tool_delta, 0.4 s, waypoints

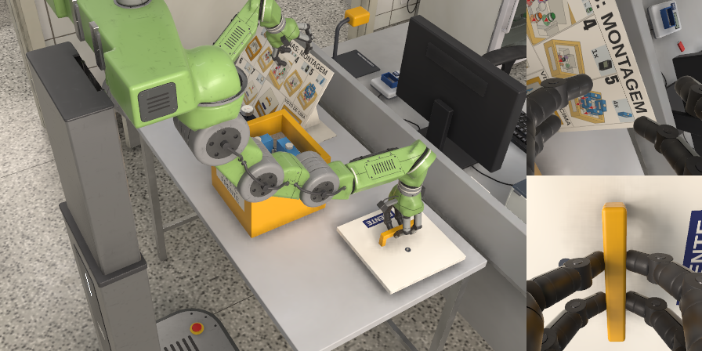R 386 1284 1169, 0 100 0, -48 0 88, 9, tips 18 -11 146, 18 14 146, -18 14 146, -18 -12 146. L 114 1030 1653, 43 80 42, 86 -51 9, 62, tips 19 53 146, 18 -24 147, -18 -52 146, -18 24 146. Base. Camera 1355, 1 68 73, 100 -1 0

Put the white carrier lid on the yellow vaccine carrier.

R513531353501500496491t500525486i500464479m500466480r500532480 L500500500500500500501t500500500i500500499m500500500r500500499 B500500500
